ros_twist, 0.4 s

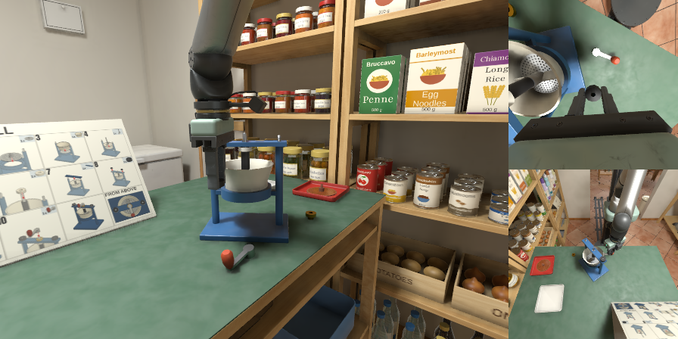R 566 -128 152, 0 0 -100, -49 87 0, 29. Base. Camera 166 212 292, 65 -73 -22, -75 -66 -2

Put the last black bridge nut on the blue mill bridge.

twist: {linear: {x: -0.029, y: -0.124, z: 0.157}, angular: {x: 0.00, y: -0.01, z: 1.65}}
gripper: {position: 0.000}
cmd_vel: {linear: {x: 0.000, y: 0.000}, angular: {z: 0.000}}
